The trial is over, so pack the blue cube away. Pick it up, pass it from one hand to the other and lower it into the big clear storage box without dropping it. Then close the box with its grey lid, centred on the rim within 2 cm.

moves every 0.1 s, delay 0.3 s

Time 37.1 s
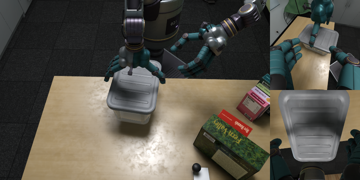C555 R500737434499600498402499518202t500350709i537647715m500649715r463648715e502562502 L556707438421559481477500597123t500577732i537426734m500426735r463426735e669635556

R501472519490500501500
R503474519491500501500
R503476518492500501500
R502480515493501500500
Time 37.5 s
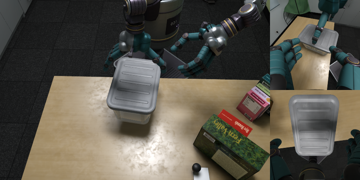C555 R500724440497599484402500518202t500350708i537648715m500648715r463648715e487554523 L556707438421559481477500597123t500577732i537426734m500426735r463426735e669635555

R502485512494501500500
R501491508
hold
hold
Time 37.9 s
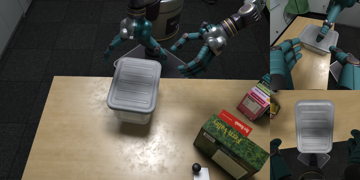C555 R500715446496596472402502518202t500350708i537648715m500648715r463648715e466555540 L556707438421559481477500597123t500577732i537426734m500426735r463426735e669635555

hold
hold
hold
hold
